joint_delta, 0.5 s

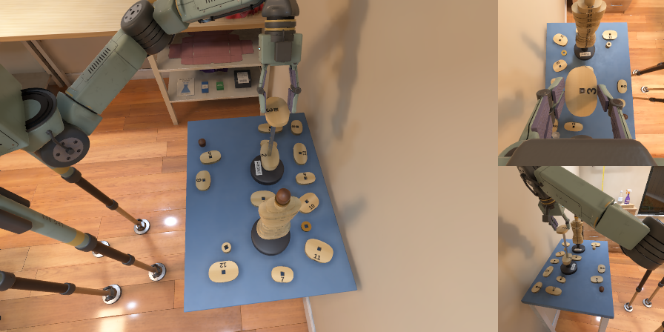R joints -25 110 72 68 50 100 -123, 733 -221 1094, -20 -43 -88, -91 41 1, 56. Torso joints 604. Base. Camera 465 -552 1518, 26 44 -86, 87 -49 1

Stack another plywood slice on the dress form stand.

R480471514550514464499494 B500500500
